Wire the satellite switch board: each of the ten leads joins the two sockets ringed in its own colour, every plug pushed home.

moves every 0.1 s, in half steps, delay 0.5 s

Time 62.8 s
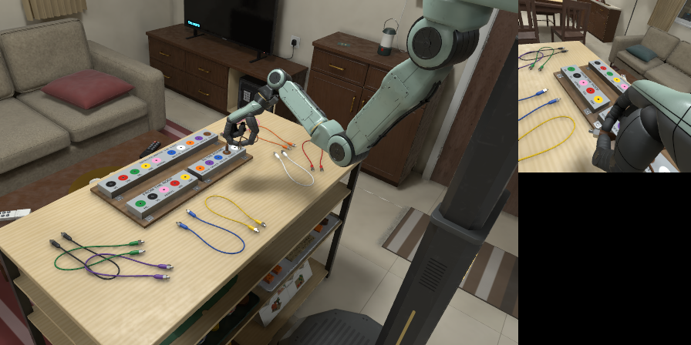C535 R496679556504595470401507510000t523541629i525566631m508554576r487552568e578649512

R422442526522510495500t501509496i502492496m500500499r500500499
R420452536524510495500t501510495i502491495
R421460546524510495500t501511495i502490495
R425470554524510495500t501512494i502489494
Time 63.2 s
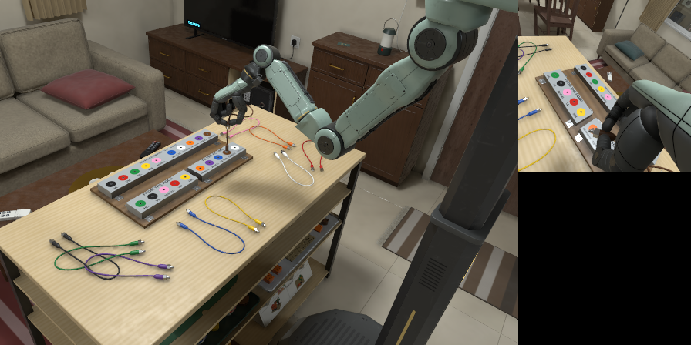C535 R486663558507599484402510517000t523541629i525566631m508554576r487552568e570646514

R430482566526510495500
R438494577526510493500t501512494
R445502583524510495500
R453508585524510497500
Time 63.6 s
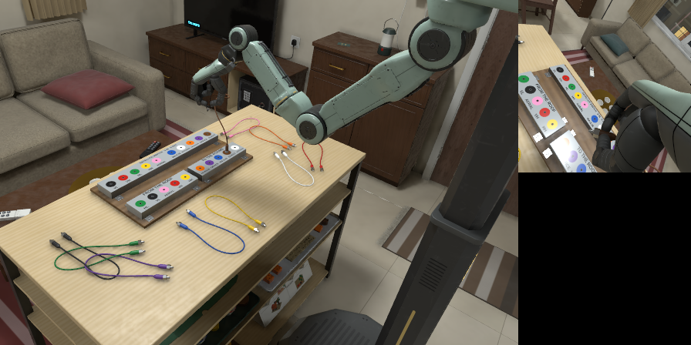C535 R469651565511599501404511526000t523541629i525566631m508554575r487552567e554636518

R461514586526510497500
R469514584526510495500
R485514587524510493500
R499512588524508493500
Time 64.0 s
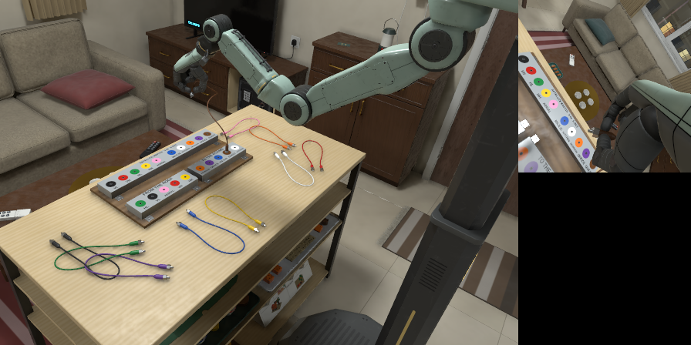C535 R454647581517597517407510535000t523541629i527566631m508554575r487552567e541624522

R512510573520508493500
R519508549514506493500
R515504525508502494500
Rt502511495i500490494
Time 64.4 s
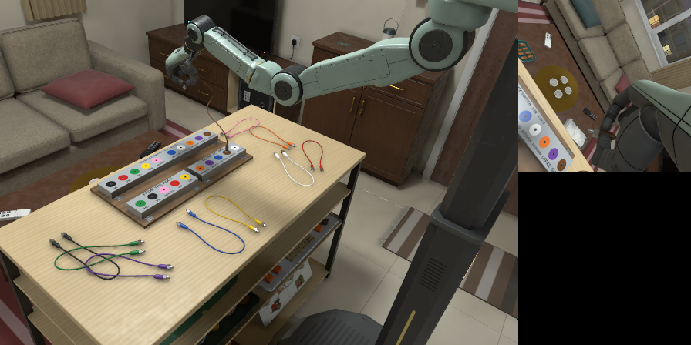C535 R446649600524592532411508544000t523541629i527566631m508554575r487552567e533611526

R502502502t501507497i499493497
Rt501506497i499494497
hold
R500500500
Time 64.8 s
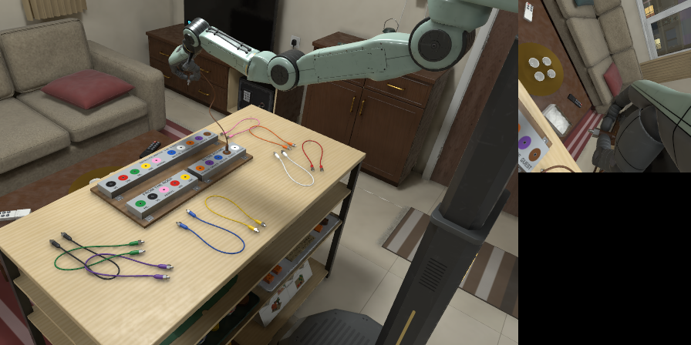C535 R449651614531586541414507550000t523541629i527566631m508554575r487552567e530602531

hold
hold
R500498500
hold
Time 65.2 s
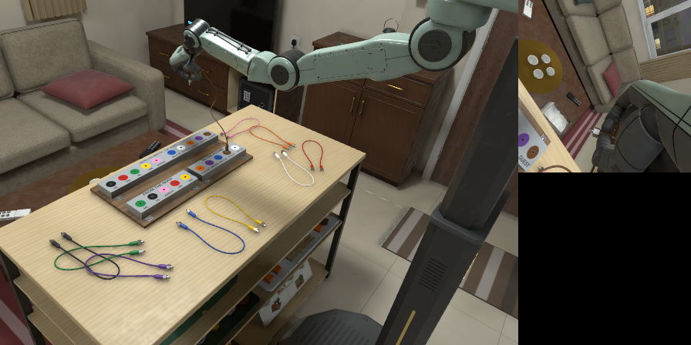C535 R449651615531585542414507550000t523541629i525566631m508554575r487552567e530602531

Re500508500
Re500514500
Re498516500
Re498514500
R500498500500502500500e498516500
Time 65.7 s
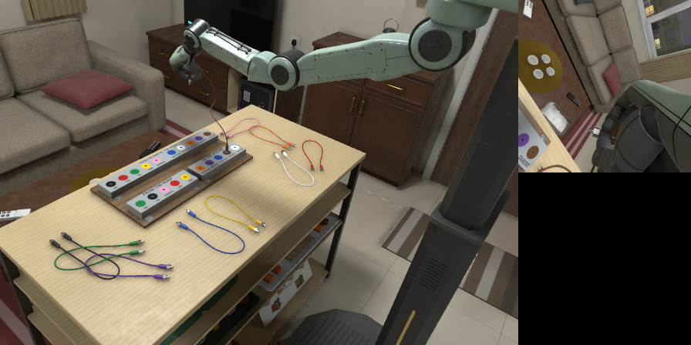C535 R449651615531585542414507550000t523541629i525566631m508554575r487552567e530602531

R500498500e498518500
Re498522502
Re498522502
Re498522502
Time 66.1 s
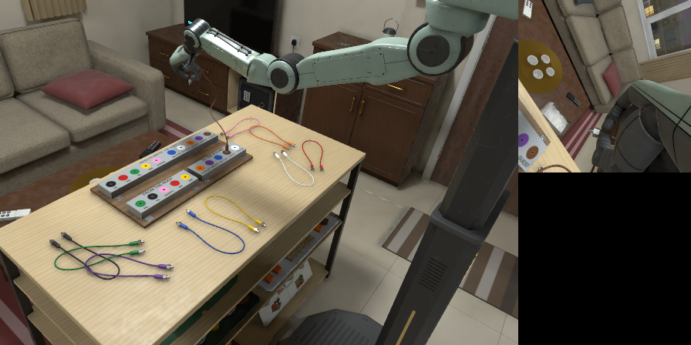C535 R449651615531585542414507550000t523541629i525566631m508554575r487552567e530604531

R500498500e496524502
Re496524504
Re496524504
Re496524504
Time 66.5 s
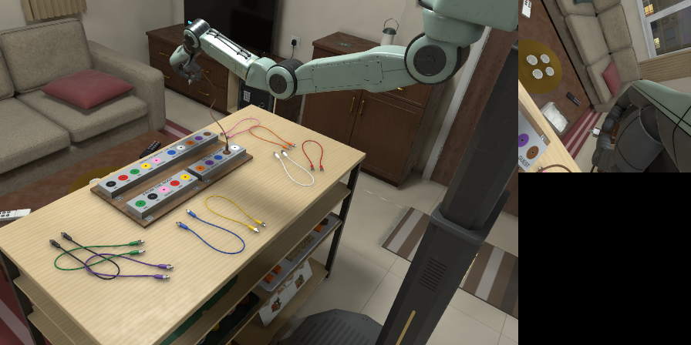C535 R449651615531585542414507551000t523541629i525566631m508554575r487552567e530609531

Re496526504
Re494526504
R500498500e494524504
Re494522504
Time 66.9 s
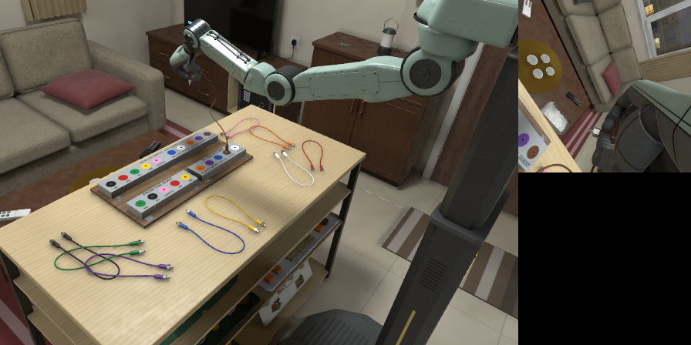C535 R449651615531585542414507551000t523541629i525566631m508554575r487552567e529614532

Re494522504
Re494522504
Re494520504
Re494520504
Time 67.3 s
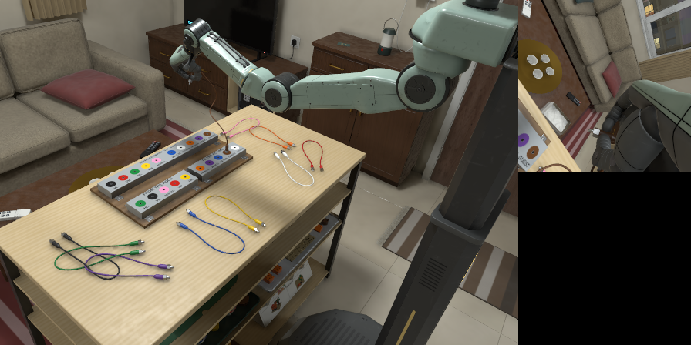C535 R449651615531585542414507551000t523541629i525566631m508554575r487552567e528620532

Re494520504
Re494518504
Re494516504
Re494516504
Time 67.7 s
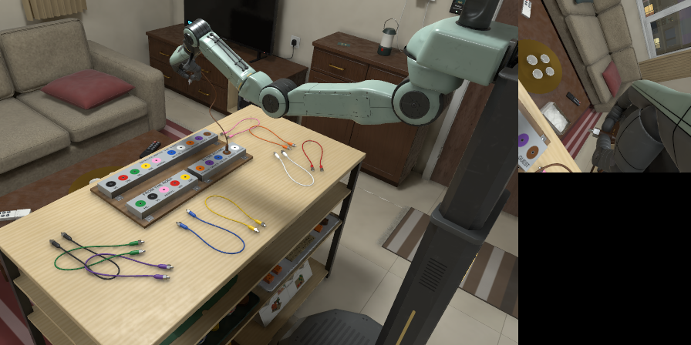C535 R449651615531585542414507551000t523541629i525566631m508554575r487552567e526625533

Re494516504
Re494516504
Re496516504
R500500500e496514504
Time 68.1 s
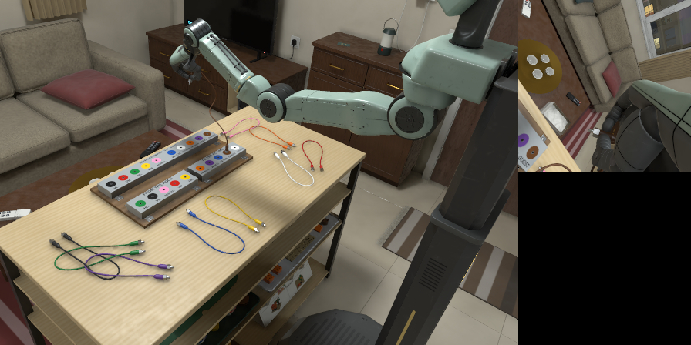C535 R449651615531585542414507551000t523541629i525566631m508554575r487552567e525630534

Re496512504
Re496510504
Re498508502
Re498506502
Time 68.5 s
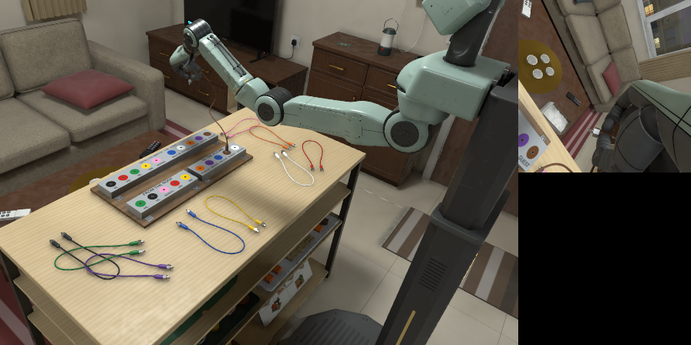C535 R449651615531585542414507551000t523541629i525566631m508554575r487552567e524633535

Re498506502
Re498506500
Re498504500
Re500504502
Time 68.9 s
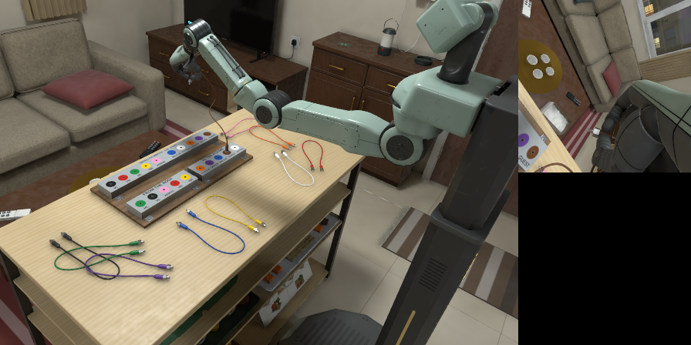C535 R449651615531585542414507551000t523541629i525566631m508554575r487552567e522636536

R500502500
Re500504500
hold
hold
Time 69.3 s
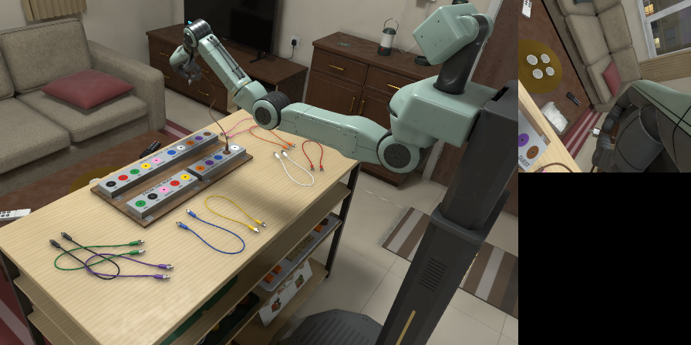C535 R449651615531585542414507551000t523541629i525566631m508554575r487552567e522637536

hold
hold
hold
R511504517504502498500
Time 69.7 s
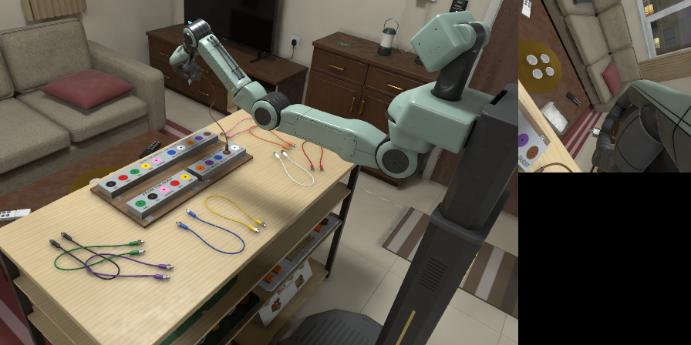C535 R449651615531585542414507551000t523541629i525566631m508554575r487552567e522638536

R524508535510504497500
R535522550514508495500
R537538552518510493500
R526550536521510491500t501506498i501493496
R513552513523510491500t501507497i502492495
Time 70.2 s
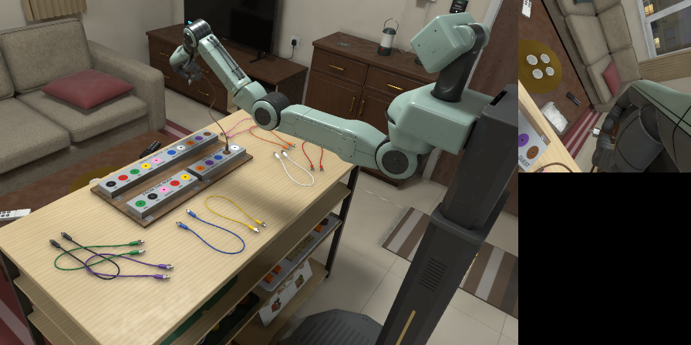C535 R449651615531585542414507551000t523541629i525566631m508554575r487552567e522638536

R504560496523510491500t501509497i502491495
R501568490523508489500t501510496i502490495
R499572488521508489500t502511495i502489494
R499572486519508491500t501510496i501490494
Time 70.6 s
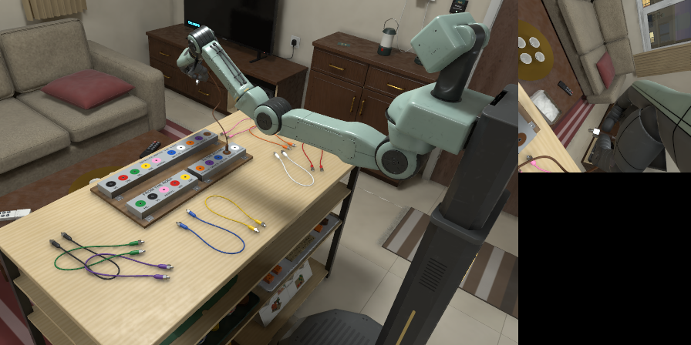C535 R456655625537579548417505556000t523541629i525566631m508554575r487552567e524645538

R497572484518506493500t501511495
R497572484520506493500t501510496
R499572486520504493500t501509496i502491495
R499572486518504493500t501507497i502492496
